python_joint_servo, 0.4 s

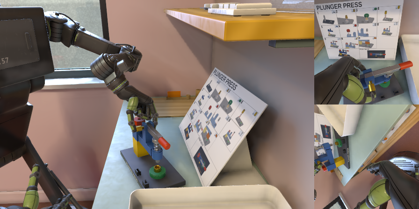R joints 21 32 -12 68 -80 97 -125, 417 -189 101, -41 90 17, 33 32 -89, 96, tips 15 -12 123, 21 106 124, 4 106 125, -13 107 122, -28 104 102. L joints 61 29 -75 109 28 -98 136, 519 88 155, 30 -37 -88, -55 -82 16, 33, tips 15 -14 124, 15 -79 125, 6 -45 63, -10 -43 56, -22 -42 51. Torso joints 461. Base. Camera 888 -500 504, -44 82 -37, 88 47 -3
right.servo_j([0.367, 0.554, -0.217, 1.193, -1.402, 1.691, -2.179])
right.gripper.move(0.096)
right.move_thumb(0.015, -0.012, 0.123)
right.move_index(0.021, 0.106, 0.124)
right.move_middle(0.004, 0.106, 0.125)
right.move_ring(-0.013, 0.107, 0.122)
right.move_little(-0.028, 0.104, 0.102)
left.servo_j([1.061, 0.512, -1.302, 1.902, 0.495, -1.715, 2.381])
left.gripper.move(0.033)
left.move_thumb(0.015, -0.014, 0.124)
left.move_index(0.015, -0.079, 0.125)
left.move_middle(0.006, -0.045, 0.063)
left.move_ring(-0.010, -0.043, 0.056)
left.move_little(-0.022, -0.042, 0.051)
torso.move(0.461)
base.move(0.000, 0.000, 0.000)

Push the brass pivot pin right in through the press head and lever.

right.servo_j([0.369, 0.553, -0.218, 1.191, -1.402, 1.691, -2.179])
left.servo_j([1.063, 0.519, -1.296, 1.896, 0.499, -1.706, 2.372])
left.gripper.move(0.017)
left.move_thumb(0.019, -0.060, 0.108)
left.move_index(0.021, -0.034, 0.108)
left.move_middle(0.006, -0.045, 0.064)
left.move_ring(-0.010, -0.042, 0.057)
left.move_little(-0.021, -0.042, 0.051)
